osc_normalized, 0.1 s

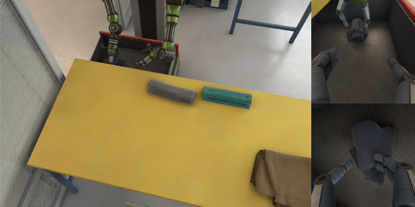R 356 -134 697, 25 -1 -97, -97 3 -25, 45, tips 0 -31 145, 12 30 147, -12 33 146. L 301 47 733, 9 -82 -57, -99 -1 -14, 109, tips 0 64 146, 12 -63 146, -12 -63 146. Base. Camera 1441 471 2328, -45 -14 -88, -23 97 -3

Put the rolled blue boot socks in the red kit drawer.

[0.007, 0.000, 0.003, -0.003, -0.053, 0.000, 0.31, 0.000, 0.000, 0.000, 0.000, 0.000, 0.000, 0.000, -0.007, 0.000, 0.000, 0.000, 0.000, 0.000, 0.000, 0.000, -0.74, 0.000, 0.000, 0.000, 0.000, 0.000, 0.000, 0.000, 0.000, 0.000, 0.000, 0.000, 0.000]
